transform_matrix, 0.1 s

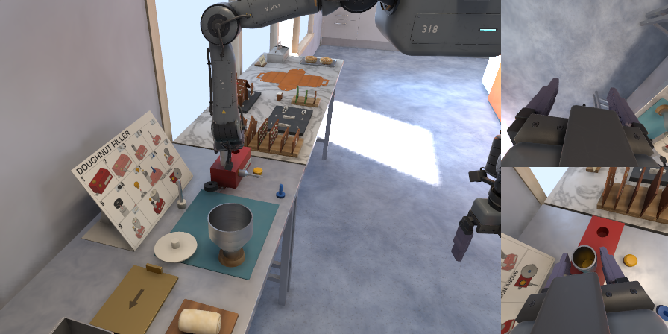R -149 -599 148, -73 -21 -66, -28 96 0, 58. L 464 -5 270, 0 0 -100, 0 -100 0, 94. Base. Camera 1027 -455 827, -84 -4 -54, -5 100 0
right matrix: -0.631 -0.276 -0.725 -0.149 -0.181 0.961 -0.209 -0.599 0.755 0.000 -0.656 0.148; gripper: 0.058
left matrix: 1.000 0.000 0.000 0.464 0.000 -1.000 0.000 -0.005 0.000 0.000 -1.000 0.270; gripper: 0.094
base: 0.000 0.000 0.000

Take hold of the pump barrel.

right matrix: -0.711 -0.368 -0.600 -0.151 -0.281 0.930 -0.237 -0.600 0.645 0.000 -0.765 0.149
left matrix: 1.000 0.000 0.000 0.463 0.000 -1.000 0.000 -0.006 0.000 0.000 -1.000 0.270
